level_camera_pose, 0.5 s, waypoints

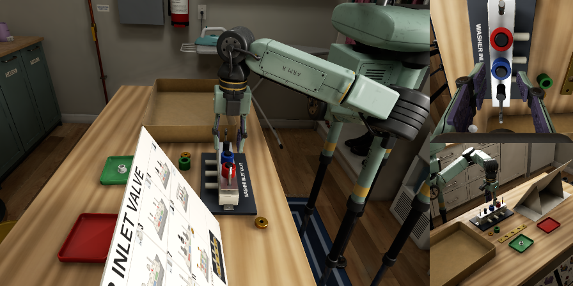R 50 372 614, 0 100 0, -100 0 -3, 46. Base. Camera 1383, 2 52 85, 100 -4 0
R513593403500600500400500497046 B500500500

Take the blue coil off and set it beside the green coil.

R512602403500600500400500497046
